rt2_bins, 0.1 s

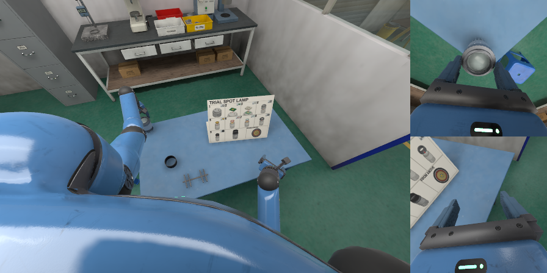R 452 -237 160, 70 -30 -64, -39 -92 0, 94. L 522 609 118, 0 0 -100, -91 42 0, 75. Base. Camera 95 21 849, 50 16 -85, 31 -95 0

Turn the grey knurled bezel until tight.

0 128 128 128 128 128 128 0 128 128 128 128 128 173 52 128 128 128
